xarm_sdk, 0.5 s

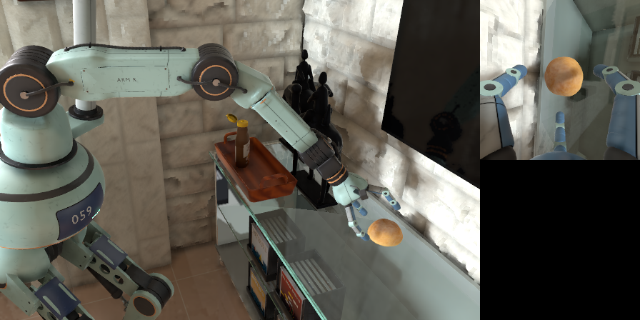R 653 405 596, 68 14 -72, -71 -16 -69, 115, tips 0 -65 147, 57 33 147, -57 33 147. Camera 705 -599 1272, -36 80 -47, 91 41 0
arm.set_servo_cartesian([653.0, 404.7, 596.2, -136.3, -0.5, -78.0])
arm.set_gripper_position(687)
arm.move_thumb(0.0, -64.9, 146.9)
arm.move_index(56.8, 32.7, 146.9)
arm.move_middle(-57.0, 33.0, 147.2)

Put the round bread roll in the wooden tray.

arm.set_servo_cartesian([675.9, 409.5, 563.2, -136.1, -0.4, -77.9])
arm.set_gripper_position(633)
arm.move_thumb(0.0, -63.2, 146.8)
arm.move_index(52.5, 30.4, 146.2)
arm.move_middle(-52.2, 30.2, 146.3)
